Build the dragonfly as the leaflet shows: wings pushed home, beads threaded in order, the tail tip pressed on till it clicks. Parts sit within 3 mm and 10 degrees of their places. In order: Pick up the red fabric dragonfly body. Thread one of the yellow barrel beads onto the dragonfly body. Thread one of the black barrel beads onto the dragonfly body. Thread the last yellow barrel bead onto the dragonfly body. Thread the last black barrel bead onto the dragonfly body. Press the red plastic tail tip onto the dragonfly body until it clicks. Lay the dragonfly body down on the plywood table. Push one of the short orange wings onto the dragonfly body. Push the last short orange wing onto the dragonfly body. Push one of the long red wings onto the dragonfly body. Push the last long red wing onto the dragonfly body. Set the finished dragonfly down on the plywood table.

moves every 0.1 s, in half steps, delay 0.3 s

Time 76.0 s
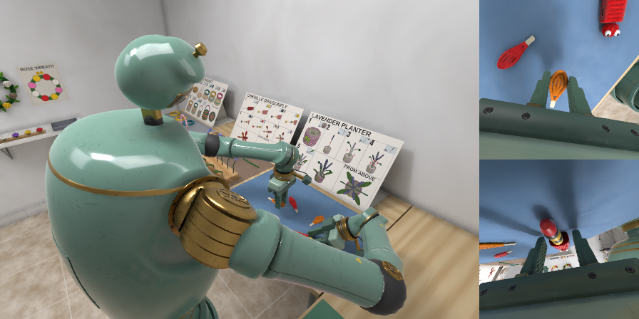C530 R551664399431564534457501410042e557605320 L534653431500600500433500426028e468605463

R498500501500500500500
R498500501
hold
hold
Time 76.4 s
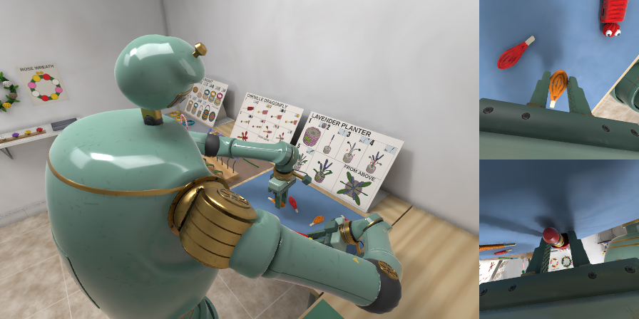C530 R551664399428559536456501410029e557606321 L534653431500600500433500426028e468605463

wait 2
R498476501 L505492502500472500500
R495450503 L512486505500444500500
R480444513500506500500 L512484505500436500500
R462454527500514500500 L512484505502436499500
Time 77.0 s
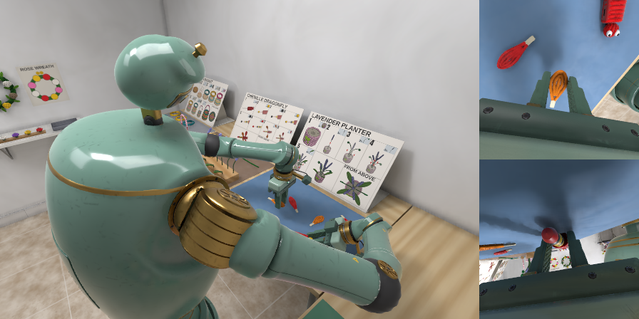C530 R551664399427559536456501410026e557606321 L534653431500600500433500426028e468605463

R443472541500520500500 L513484507502436499500
R427486551501522502500 L513482507500436500500
R428492553501522502500 L512484505500436500500
R436494547501522502500 L514484506500438500500
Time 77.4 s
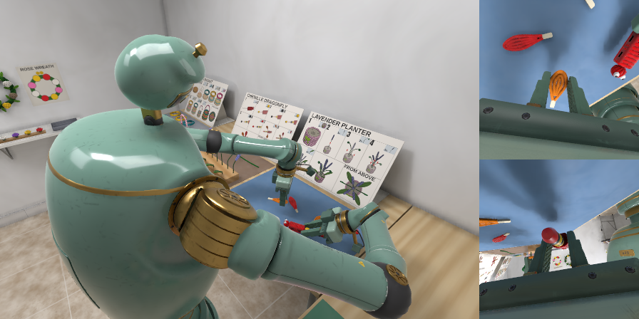C530 R547654402430560539452501412026e558604316 L536650432500600500473500404028e470601463

R447496537501518502500 L513490504500442500500
R460496527501512502500 L510494502502446499500
R479498516 L505506497502454499500
R493500504500502500500 L503516492500466500500e503510489
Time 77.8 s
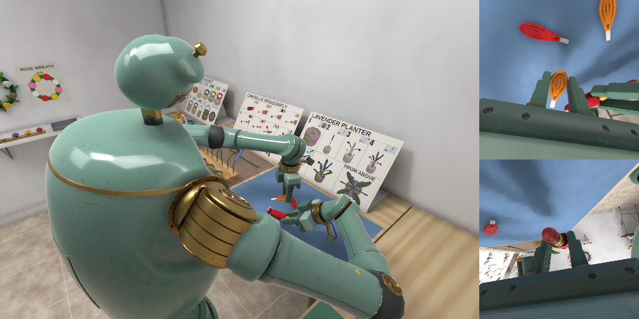C530 R532652414437559550438500422026e555608315 L539647434500600500522500402028e473596463

L498522488500482500500
L494522488
L493512490
L496502497
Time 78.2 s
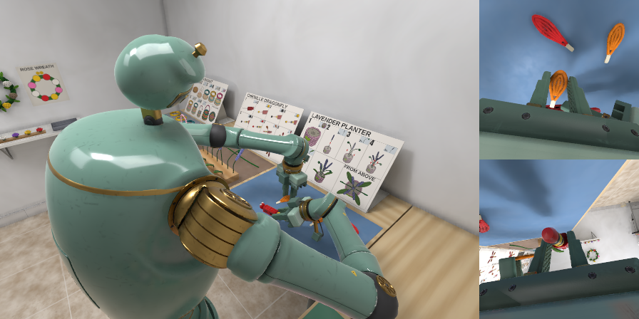C530 R527652417440559554434500425026e554610316 L541648433499600501554501416028e474595461

hold
hold
L499500494500498500500
L497500490502496499500
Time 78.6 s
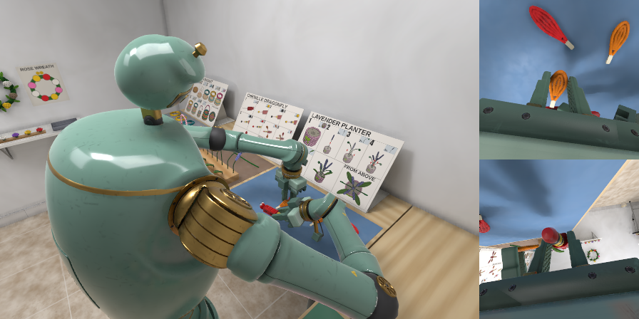C530 R527652417440559554434500425026e554610316 L540651432500600501556501417028e474597460

hold
L499498498
hold
hold
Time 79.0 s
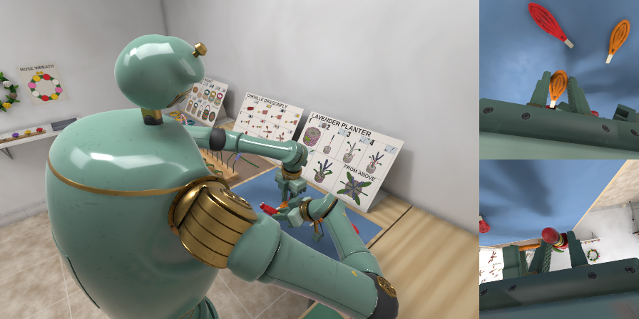C530 R527652417440559554434500425026e554610316 L540651430500600502558501418028e474597460

hold
L499500498
L498500496
hold
L498498496
L496498497
L496500497
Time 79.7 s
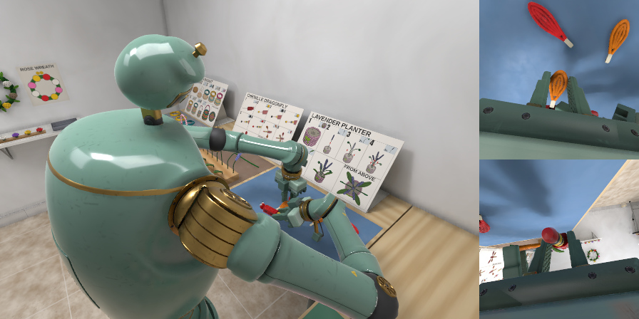C530 R527652417440559554434500425026e554610316 L540651430500600502558501418028e474597460

L495500498
L494498497
hold
hold
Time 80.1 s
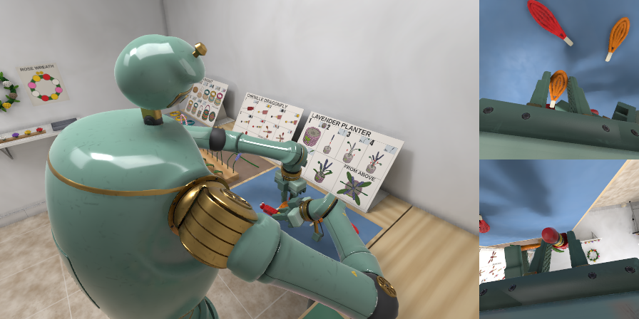C530 R527652417440559554434500425026e554610316 L540651430500600502558501418028e474598460

hold
L497500499
L495500496
L494500497
L494498497
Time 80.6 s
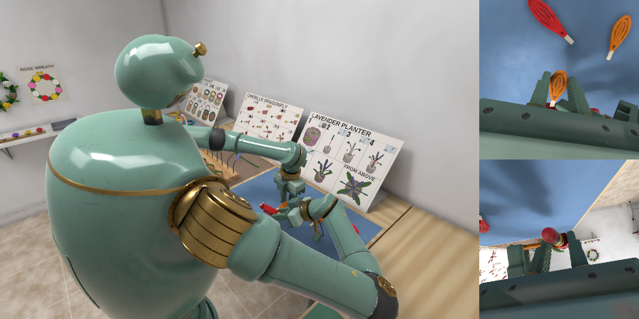C530 R527652417440559554434500425026e554610316 L539651429500600502558501418028e474598461

L494498497
L495498496
hold
hold
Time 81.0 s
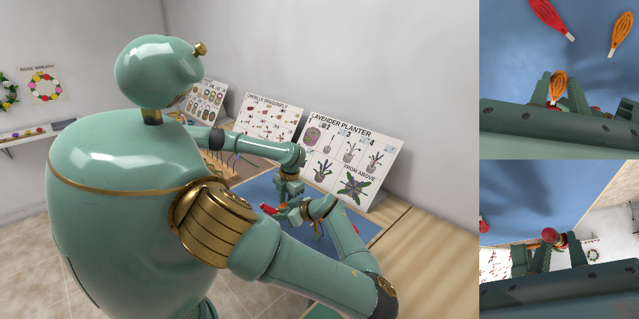C530 R527652417440559554434500425026e554610316 L538651429500600502558501418028e473598461

L499500498500500500510
L499500498500500500509
hold
hold
L498494501
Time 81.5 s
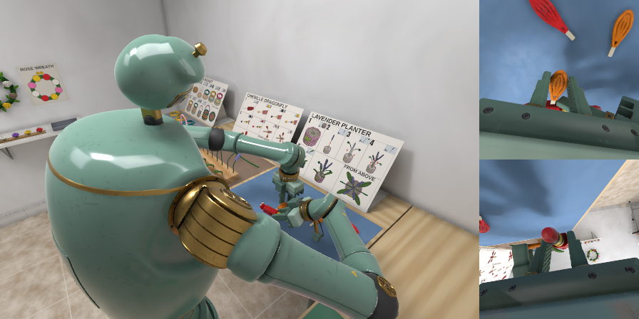C530 R527652417440559554434500425026e554610316 L537652428500600502558501418038e473598461

L498470501
L500444500
L501432497
L499436498
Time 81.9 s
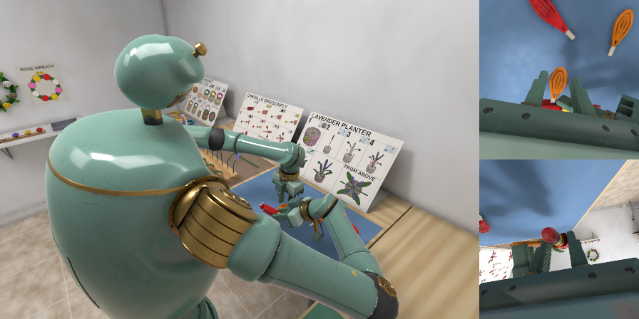C530 R527652417440559554434500425026e554610316 L537651428500600502558502418037e473598461

L499460498
hold
hold
hold
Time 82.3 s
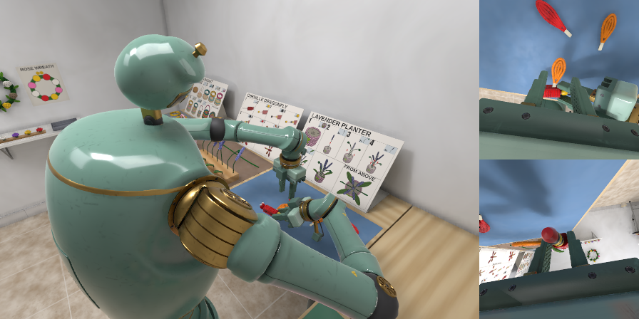C530 R527652417440559554434500425026e554610316 L537637428500600502558501418037e475589464

B500500499
B502500492
B504500480
B507501466
B510501453
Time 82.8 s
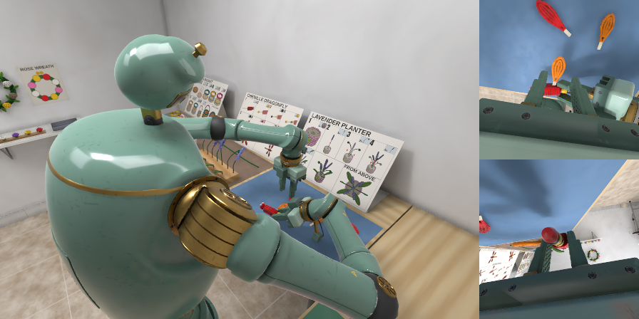C530 R527652417440559554433500426026e554610316 L538636427500600502557502418037e475588464

B512501443
B514501435
B515501430
B515501430
